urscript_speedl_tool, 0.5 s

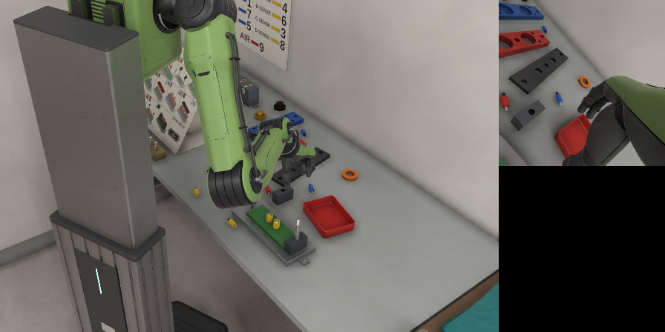R 148 949 1210, 7 99 -7, 65 1 76, 67, tips 15 6 125, 24 88 126, 6 87 126, -10 40 66. Base. Camera 1085, 1 60 80, 100 -2 0

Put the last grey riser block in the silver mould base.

speedl(in_tool([-0.002, 0.000, -0.001, 0.00, 0.00, 0.00]), a=5)
rq_move(78)
set_thumb([0.000, 0.000, 0.000])
set_index([0.000, 0.000, 0.000])
set_middle([0.000, 0.000, 0.000])
set_ring([0.000, 0.000, 0.000])
set_base([0.021, 0.001, 0.199])
